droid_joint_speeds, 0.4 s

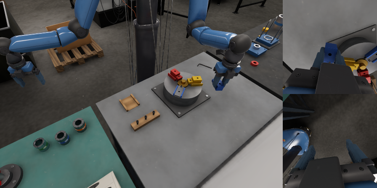R joints 69 26 71 0 -98 -69, 262 -696 122, 0 0 -100, 0 -100 0, 94. L joints 6 7 104 0 -111 -15, 472 257 152, 1 0 -100, -16 -99 -1, 32. Torso joints 845. Base. Camera 939 -213 715, -64 10 -76, 17 99 -1

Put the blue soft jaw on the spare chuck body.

[0.00, 0.00, 0.00, 0.00, 0.00, 0.00, 0.00, -0.60, -0.08, 0.18, -0.02, -0.11, 0.01, 1.00, 0.000, 0.000, 0.000, 0.000]
